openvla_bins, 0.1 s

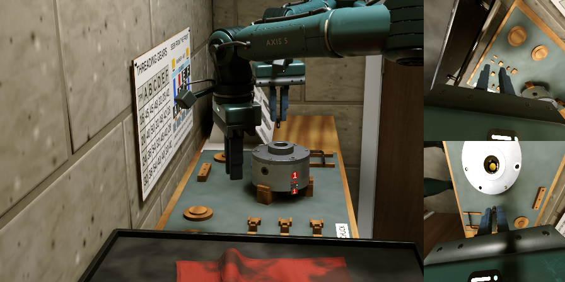R 151 -58 1315, 3 95 30, -99 7 -11, 11. L 37 48 982, 3 96 29, -20 -28 94, 21. Base. Camera 505, -3 -95 -30

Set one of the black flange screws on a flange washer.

129 131 120 127 90 116 1 128 128 128 128 128 128 48 128 128 128
